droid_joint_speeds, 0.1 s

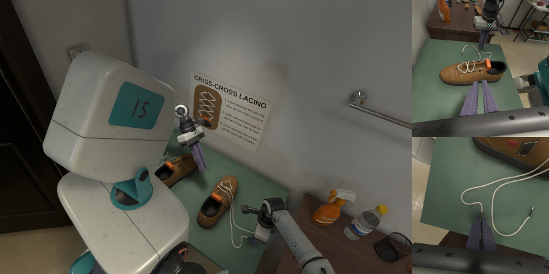R joints 99 56 -114 113 -92 73 127, 412 -258 18, 0 0 -100, 94 34 0, 4. L joints 105 51 -107 106 -46 55 146, 424 72 168, -10 -68 -73, -94 -18 29, 12. Torso joints 299. Base. Camera -52 -315 924, 56 46 -68, 70 -71 9

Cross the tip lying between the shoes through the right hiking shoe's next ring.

[-0.03, 0.12, 0.00, -0.11, 0.02, -0.02, -0.24, 0.85, 0.00, 0.01, 0.00, 0.01, 0.00, 0.00, 0.00, 0.90, 0.000, 0.000, 0.000, 0.00]
